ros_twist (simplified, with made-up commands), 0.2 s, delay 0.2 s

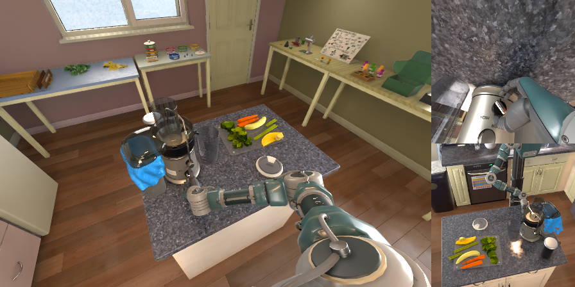R 579 -153 62, 99 -15 -4, -1 18 -98, 46, tips 15 16 124, 24 77 125, 7 77 125, -10 40 66, -22 39 60. Base. Head -28 45. Camera 124 -42 725, 62 -33 -71, -47 -88 0

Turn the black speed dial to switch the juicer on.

twist: {linear: {x: 0.003, y: 0.000, z: -0.002}, angular: {x: 0.00, y: 0.00, z: 0.00}}
gripper: {position: 0.036}
thumb: {thumb_x: -0.001, thumb_y: 0.024, thumb_z: 0.000}
index: {index_x: 0.000, index_y: -0.018, index_z: 0.000}
middle: {middle_x: 0.000, middle_y: -0.022, middle_z: -0.001}
ring: {ring_x: 0.000, ring_y: 0.000, ring_z: 0.000}
little: {little_x: 0.000, little_y: 0.000, little_z: 0.000}
cmd_vel: {linear: {x: 0.000, y: 0.000}, angular: {z: 0.00}}
head: {pan: 0.00, tilt: 0.00}
